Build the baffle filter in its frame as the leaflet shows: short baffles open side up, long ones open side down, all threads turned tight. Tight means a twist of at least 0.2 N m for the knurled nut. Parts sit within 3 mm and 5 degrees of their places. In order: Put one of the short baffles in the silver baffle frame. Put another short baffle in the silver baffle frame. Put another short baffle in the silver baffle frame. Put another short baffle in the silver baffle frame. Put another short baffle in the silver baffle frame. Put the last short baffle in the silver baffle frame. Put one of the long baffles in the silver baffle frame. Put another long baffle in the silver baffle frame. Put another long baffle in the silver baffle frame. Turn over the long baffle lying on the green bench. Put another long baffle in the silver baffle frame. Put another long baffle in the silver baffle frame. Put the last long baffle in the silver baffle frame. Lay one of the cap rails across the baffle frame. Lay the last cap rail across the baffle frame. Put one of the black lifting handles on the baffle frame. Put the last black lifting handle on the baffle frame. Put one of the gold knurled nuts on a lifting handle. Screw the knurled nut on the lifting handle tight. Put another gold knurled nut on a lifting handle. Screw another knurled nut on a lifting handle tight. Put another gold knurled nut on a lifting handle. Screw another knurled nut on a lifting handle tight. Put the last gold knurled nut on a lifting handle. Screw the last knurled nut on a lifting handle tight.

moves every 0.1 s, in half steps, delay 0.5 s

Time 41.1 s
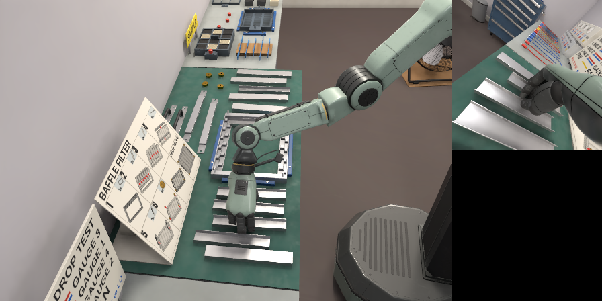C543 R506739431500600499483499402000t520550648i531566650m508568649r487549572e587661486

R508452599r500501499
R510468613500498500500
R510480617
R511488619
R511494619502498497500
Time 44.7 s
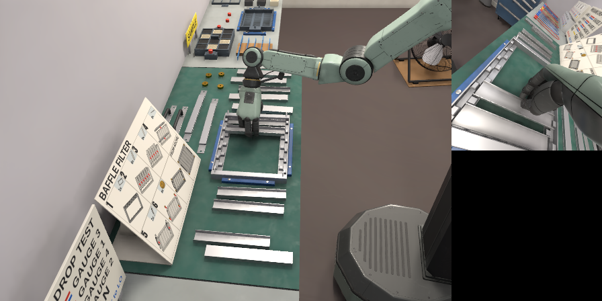C543 R516737535501600510476509403000t519550648i531565650m508568649r486551567e598670530

hold
hold
hold
R500500500
hold
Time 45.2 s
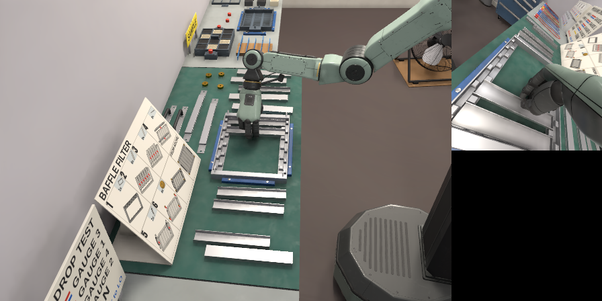C543 R516739535501600510476509403000t519550648i531565650m507568649r486551567e598670530

hold
hold
R500500500
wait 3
R500502500t501505498i499498499m500497498
R500504500t500502500i500499500m500499500
Rt500499500i500501500m500501500
R500502497
R500496497t500499500i500501500m500501500
R500486497i500502500m500502500
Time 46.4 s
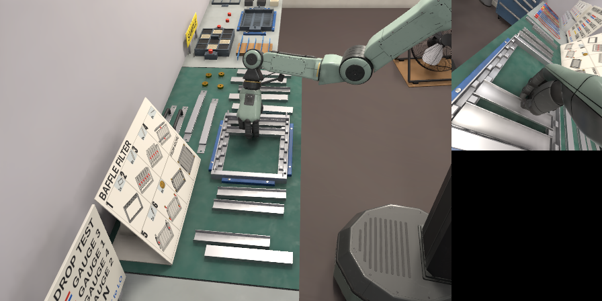C543 R516738535501600510476509403000t519550648i531565650m507568649r486551567e598670530

R500468493t500497499i500504500m500504500
R498454482t501494500i500506500m500505500r500498504
R495460445497498500500t501494500r500497507
R490476407496496499500t500495501m500501501r500498509
R487490390496496499500m501499501r500499507
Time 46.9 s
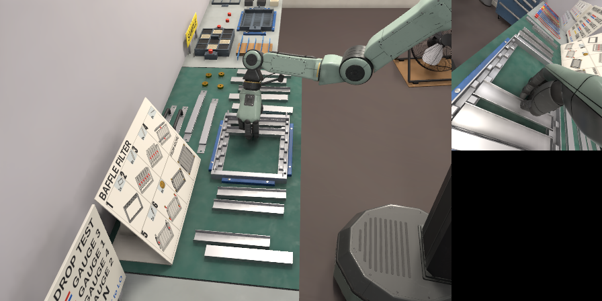C543 R516739535501600510476510403001t519547648i531566650m508569649r486551567e598670530

R486496385497496500500r500500505
R489500384497496500500
R489500384496496499500
R488500386494498501500r500500501
R488500386494498501500
